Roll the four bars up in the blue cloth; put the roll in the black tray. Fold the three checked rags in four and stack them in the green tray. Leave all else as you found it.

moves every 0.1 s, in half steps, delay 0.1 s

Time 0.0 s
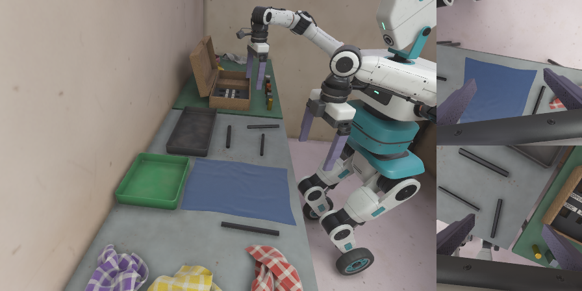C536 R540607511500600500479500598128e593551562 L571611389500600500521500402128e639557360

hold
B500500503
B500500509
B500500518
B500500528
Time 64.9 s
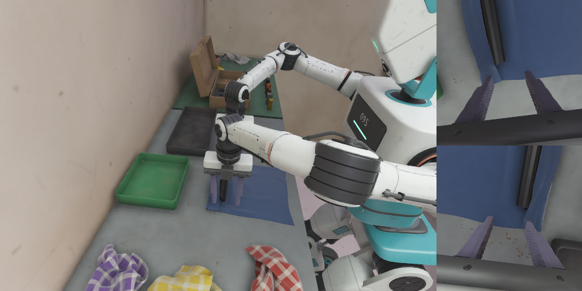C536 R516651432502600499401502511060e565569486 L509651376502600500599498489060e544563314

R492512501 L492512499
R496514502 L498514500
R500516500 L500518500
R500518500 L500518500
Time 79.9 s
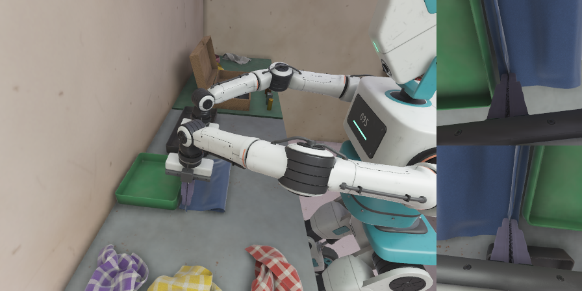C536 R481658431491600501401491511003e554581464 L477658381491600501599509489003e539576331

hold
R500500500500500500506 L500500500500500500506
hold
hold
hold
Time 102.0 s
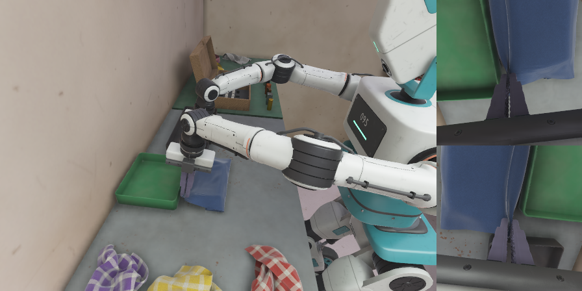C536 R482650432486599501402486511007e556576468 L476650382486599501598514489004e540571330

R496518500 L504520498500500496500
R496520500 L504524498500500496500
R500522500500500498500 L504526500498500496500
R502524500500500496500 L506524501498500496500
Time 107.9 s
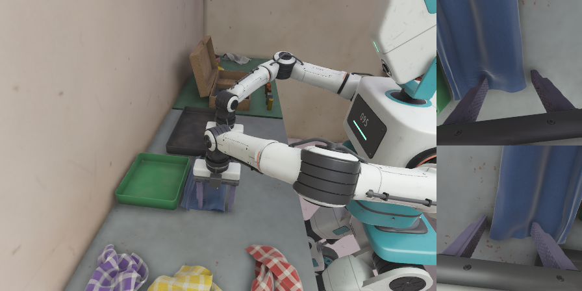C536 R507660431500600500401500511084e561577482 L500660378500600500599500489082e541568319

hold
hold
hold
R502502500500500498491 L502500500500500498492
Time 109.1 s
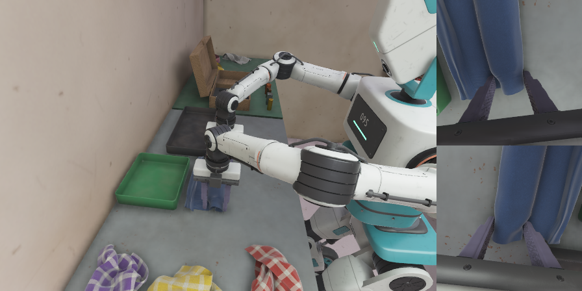C536 R507660431499600500401499511056e561577481 L500660378499600500599501489053e541568319

R500502500500500498490 L502502500500500498490
R500502498 L502502500498500498503
hold
L500502500500500500500
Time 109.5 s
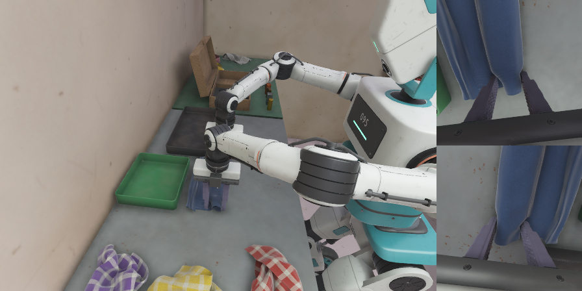C536 R507660431500600500401500511046e560577481 L501660378500600500599500489046e541569319

R500502500500500500490 L498502500500500500490
R500502500500500500490
R498502500498500500490 L500502502
hold
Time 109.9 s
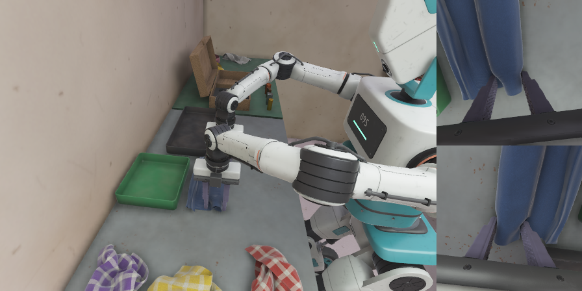C536 R507660431500600500401500511046e560577481 L501660378500600500599500489046e541568320

hold
hold
R502502500500500500490 L500502500500500500490
R500502500500500500490 L500502500500500500490
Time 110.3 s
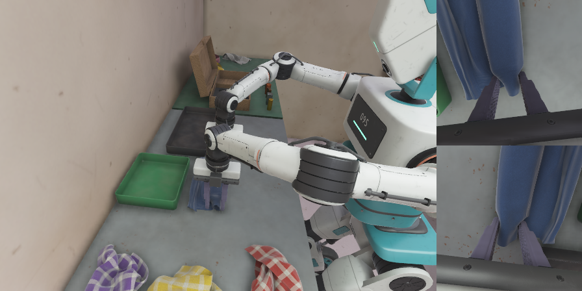C536 R506660431500600500401500511028e560577481 L500660378499600500599501489029e541568320

R500502500 L502502500500500498500
hold
hold
R500502500500500498490 L500502500500500500490
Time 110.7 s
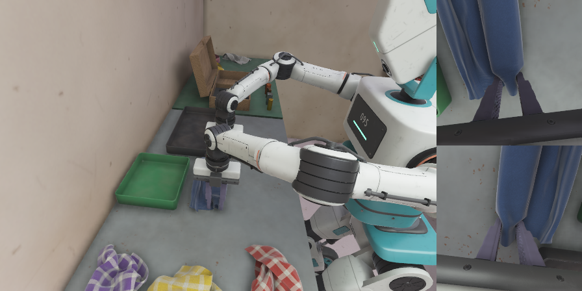C536 R507660431499600500401499511027e560577481 L500660378500600500599500489027e541569320

R500502500500500498490 L500502500500500500490
R500502500500500500490 L500502500500500500490
hold
R500502500
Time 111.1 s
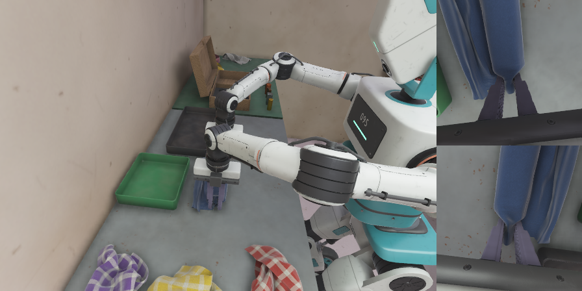C536 R507660430500600500401500511018e560577481 L500660378499600500599501489018e541568320

R500502500500500500491 L500502498500500498491
R500502500500500500491 L500502498500500498491
R500502500500500498495 L500502498500500500494
R500502500500500498495 L500502498500500500494
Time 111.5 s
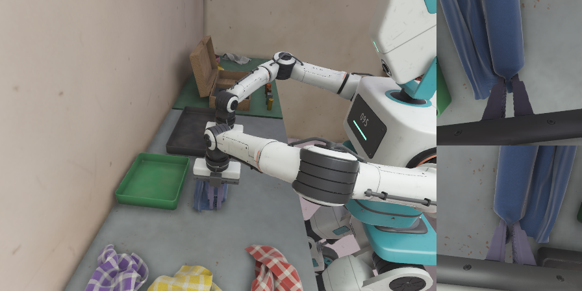C536 R507660430500600500401500511008e560577481 L501660378500600500599500489008e541569320

hold
hold
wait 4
R500500500e500492498 L500500500
R500496500 L500496500
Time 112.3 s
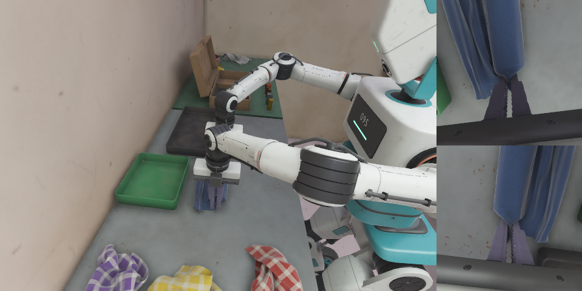C536 R507660430500600500401500511008e560577481 L501660378500600501599500489008e541569319

R502492498 L500492500
R502486498 L502486500
R502480498 L504482500
R502478498 L504480502
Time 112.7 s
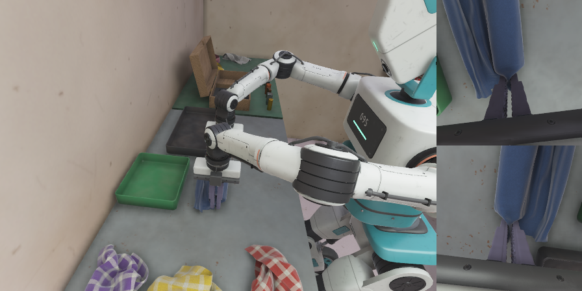C536 R507658430501600500401501511007e560575481 L501658378500600500599500489007e541568319

R502478498 L502478502
R502478498 L502478502
R502478498 L504478502
R502480498 L504478502
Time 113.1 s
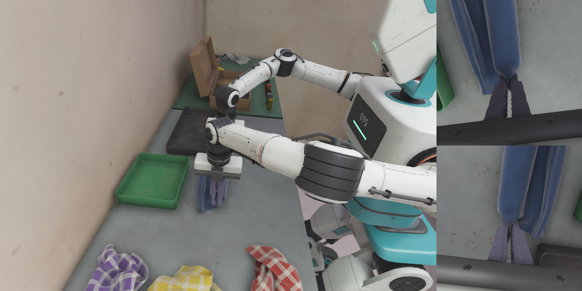C536 R507654430500600500401500511007e561574481 L501654379500600500599500489007e542566319

R502484498 L502482500
R500488498 L500488500
hold
hold
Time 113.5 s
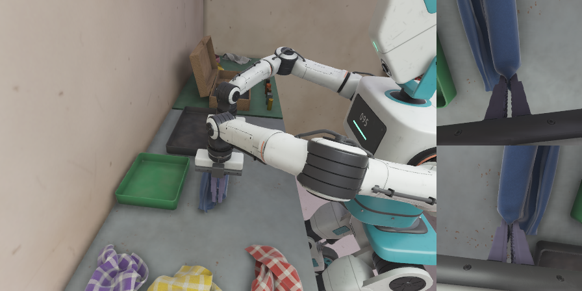C536 R508652430500600500401500511007e561572481 L502651379500600500599500489007e542564318

hold
R502496500 L502496500
R504492498 L504492500
R508486499 L508486499
R514478498 L514476500
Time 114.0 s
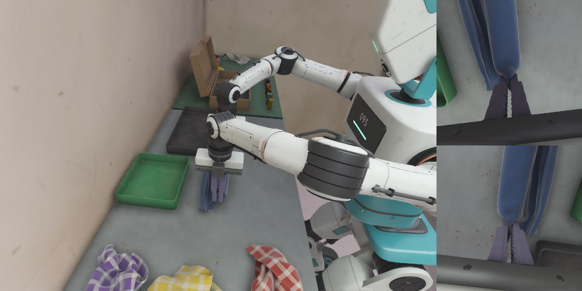C536 R508651429500600500401500511007e561572481 L502651379500600500599500489007e543564318

R520470498 L520470498
R527462497 L527462497
R530456497e515470512 L530456497
R532452498 L534452498
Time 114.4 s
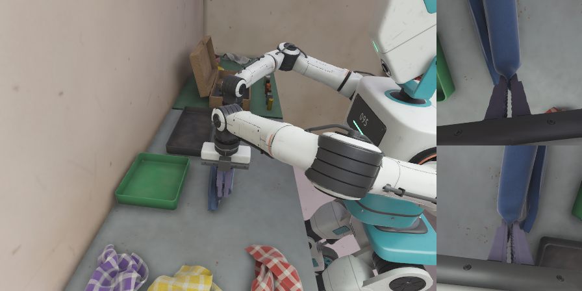C536 R513644429500600500401500511007e563569484 L507644378500600500599500489007e544560316

R535448496500500500500 L535450496
R535448496 L535448496
R535450496 L535450496e519466488
R533452496 L533452496
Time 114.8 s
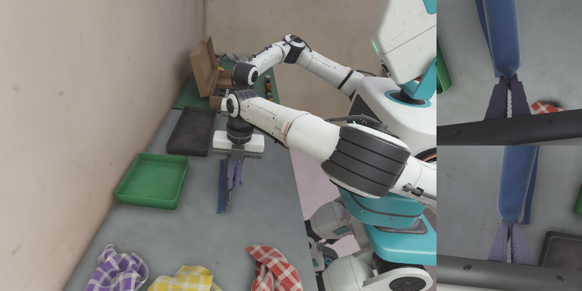C536 R520634428500600500401500511007e567563487 L514634378500600500599500489007e548555312

R530454497 L530454497
R527460497 L528460497
R522468498e512478503 L522466498
R516476498 L516476498
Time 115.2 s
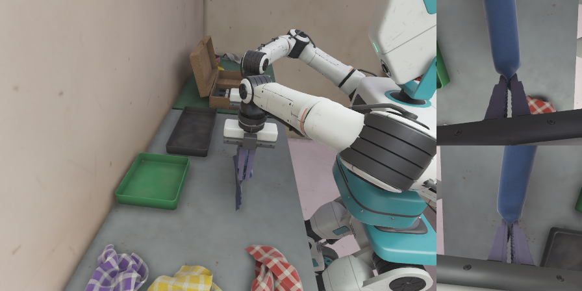C536 R526625428500600500401500511007e570558489 L520625377500600500599500489007e552549309

R510484499 L510482499
R506490499
L502496500
hold
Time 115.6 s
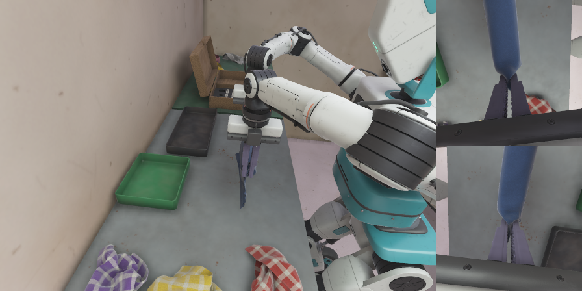C536 R528623427500600500401500511007e571556489 L522622377500600500599500489007e553547308

hold
hold
hold
hold
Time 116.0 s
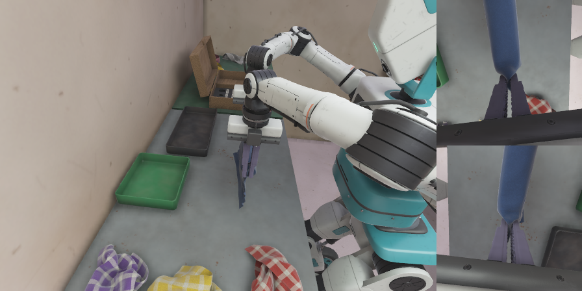C536 R528623427500600500401500511007e571556489 L522623377500600500599500489007e553547308

hold
hold
hold
hold
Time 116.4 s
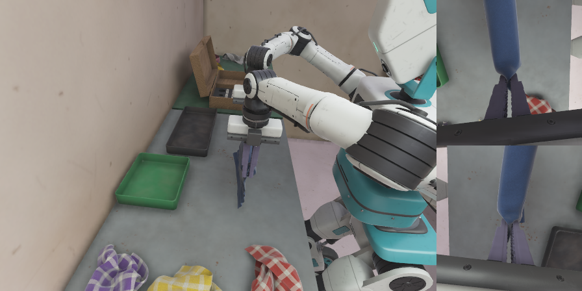C536 R528623427500600500401500511007e571556489 L522623377500600500599500489007e553547308

hold
hold
hold
hold
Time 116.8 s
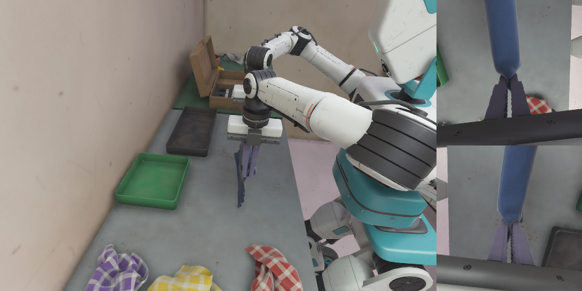C536 R528623427500600500401500511007e571556489 L522623377500600500599500489007e553547308

hold
R498504500 L500504500
R496514500 L498514500
R494528501 L494528501
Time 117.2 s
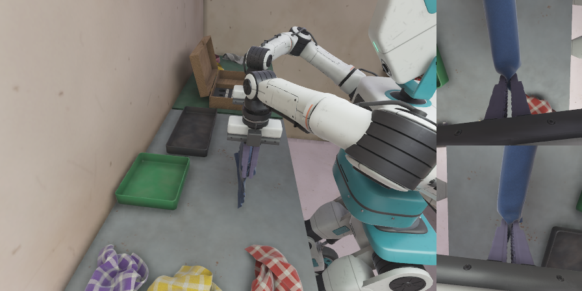C536 R528624427500600500401500511007e571556489 L522624377500600500599500489007e553547308

R490536501 L490536501
R488540501 L488538501
R486538500 L486538500
R486534502 L484534502
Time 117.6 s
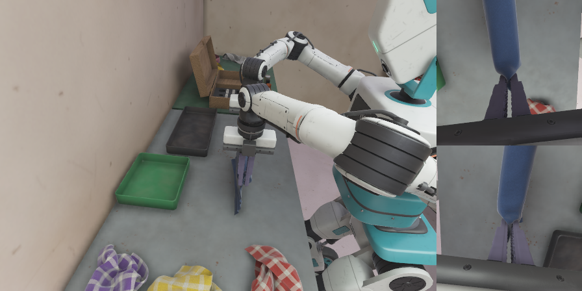C536 R525632428500600500401500511007e569560489 L520632377500600500599500489007e550551309

R484530502 L484530502
R480528502e491510491 L480528502
R476528501e489512489 L477530504
R473530503e491512491 L473528503
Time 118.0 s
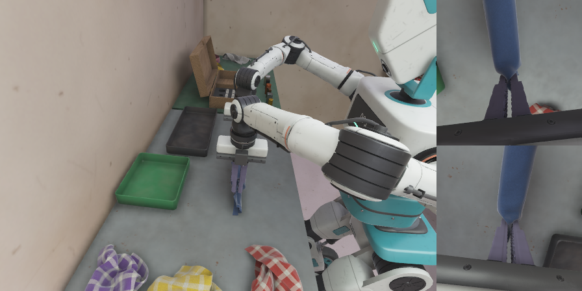C536 R521639428500600500401500511007e567564488 L515639377500600500599500489007e548555311

R473528503e489516491 L472528503
R472526503e487520489 L472526503
R472526503e487518487 L472524503
R471524505 L471522505
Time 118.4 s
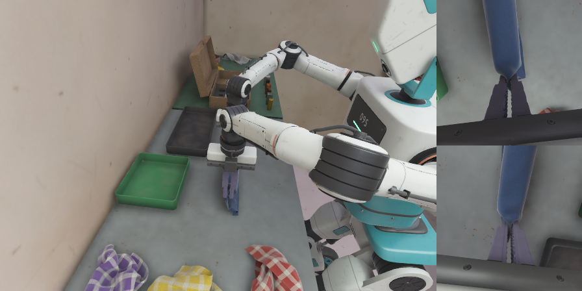C536 R515646429501600500401501511007e564568485 L509646378500600500599500489007e545560314

R472520503500500502500 L471520505
R472516503 L473520503
R472516503 L472516503
R472514503 L470514503
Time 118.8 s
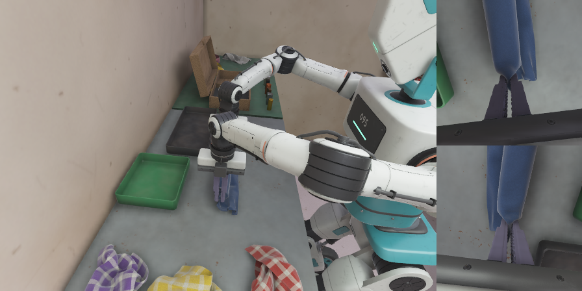C536 R509651430500600500401500511007e562571482 L503651379500600500599500489007e543564317

R472514503 L472512503
R475512503 L475512503
R480510502 L480510502
R486510500 L486512502
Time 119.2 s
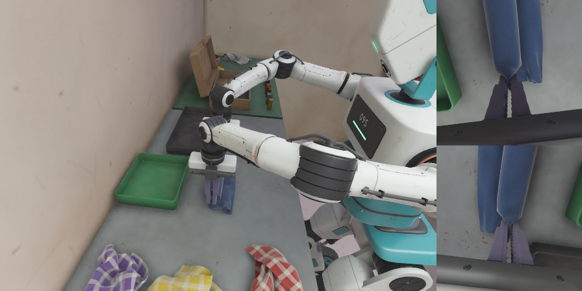C536 R503655430500600500401500511007e560575479 L497655379500600500599500489007e541568321

R490512501 L490512501
R492514501 L492512501
R492514501 L494512501
R494510501 L496510502e499500508
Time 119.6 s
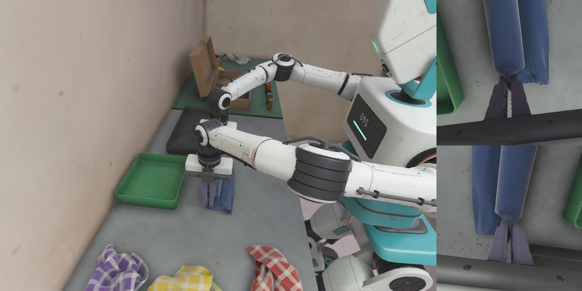C536 R501658430500600500401500511007e559577477 L495657380500600500599500489007e540571323

R496508500 L496508500
hold
L498504500
hold
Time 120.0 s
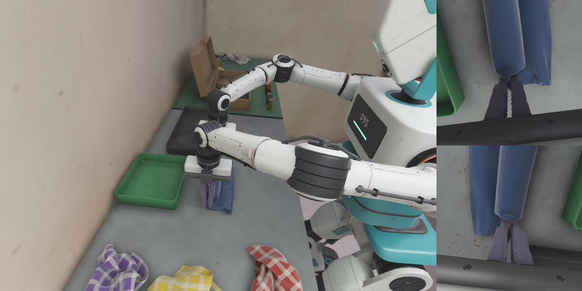C536 R500658430500600500401500511007e558578476 L494658380500600500599500489007e540571324

hold
R500502500500500504500 L500500500500500504500
R500500500501500506500 L500498500501500508500
R500496500503500512500e507482513 L498494500501500512500
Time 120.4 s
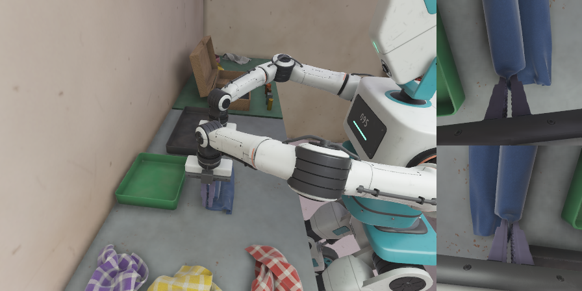C536 R500658431498600500401498511007e559578477 L494658380498600500599502489007e540570323

R500492500502500516500 L498490500502500516500
R502490500500500518500 L500488500502500518500
R500490500502500520500 L500492500502500520500
R500494502504502523500 L498494500504500523500
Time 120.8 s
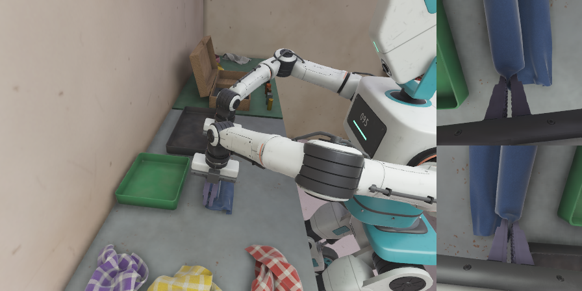C536 R500657431486599501402486511007e561574481 L494657380486599501598514489007e542566319

R500496500503502525500 L500494500503500525500
R502496500503500528500 L502496498503500528500
R504496500504500533500e516480520 L504496498504500533500e510482485
R504496500504500537500 L506496499504500537500e506494483
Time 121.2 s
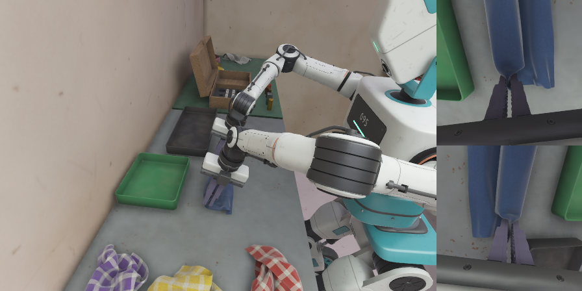C536 R500656431467594504406466510007e564571486 L494656380466594504594534490007e544560316

R504498500504500539500 L506498499504500539500e500512482
R504498500504500539500 L504498500504500539500e496526483
R504498500504500539500 L504498500506500539500
R504498500504500537500 L502498498506500537500
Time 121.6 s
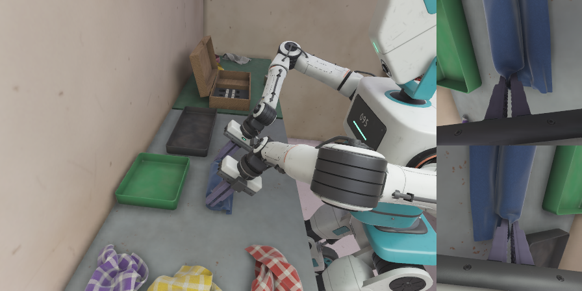C536 R501656430441581507420441509007e566569489 L496656380441581506580559491007e545562312

R504498498504500535500 L504498500504500535500
R504498498503500528500 L504498502503500530500
R504498498503500525500 L504500500503500525500
R502500498502500518500e491514491 L502498500502500516500
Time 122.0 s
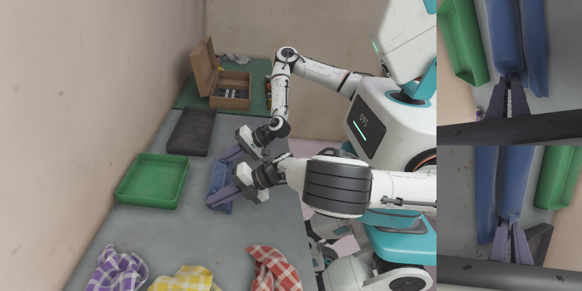C536 R502655430424565508436424507007e565575489 L497656379424564509564577493007e543567313

R502498498501500512500 L502498500501500510500
L502500502501500506500
R500500500
L500500500
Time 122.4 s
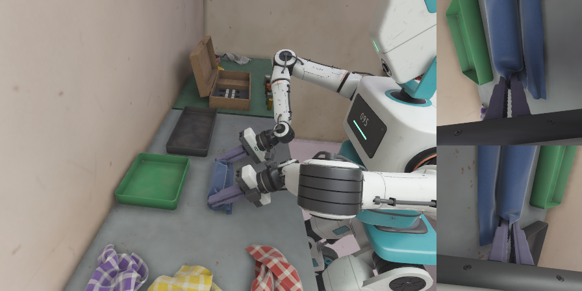C536 R503655430420559509442419507007e564577488 L497655380419558509558581494007e542570314

hold
L500502500498500500506
L498500500
L496498500500500500510
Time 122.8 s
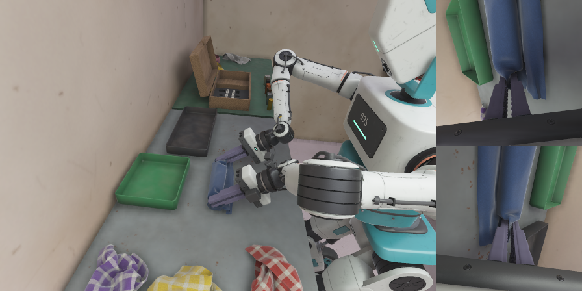C536 R503655430420559509442419507007e564577488 L497656380419559509558581494007e542571314

L496496500
L494492501500500500519
L494492501
L496494498
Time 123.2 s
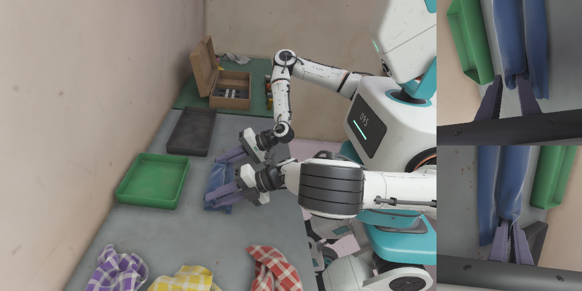C536 R503655430420559509441419507007e564577488 L496654380420559509558581494026e542570314

L497496490
L498496482
L497496472e509490475
L496498465
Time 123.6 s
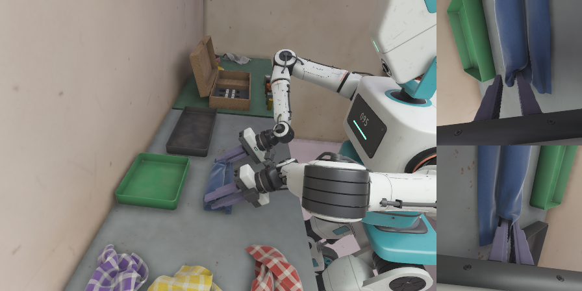C536 R503656430420559509441419507007e564577488 L495653377420559509558581494026e542569312

L495498469
L497496475500500500504e510504469
L499496488500500498500e506504479
L500496498499500494508e505494491
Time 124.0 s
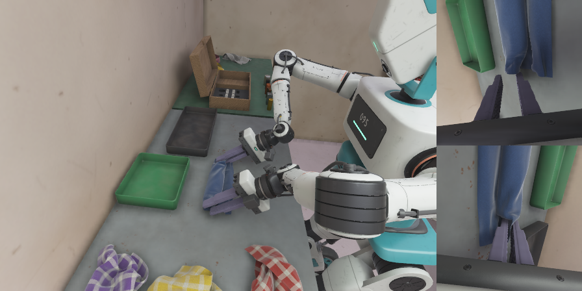C536 R503656430420559509441419507007e564577488 L494653371420559509558581494026e545568305

L502494502497500490500e505492492
L502494500498500486504
L502494502498500482500
L504494502498500478504
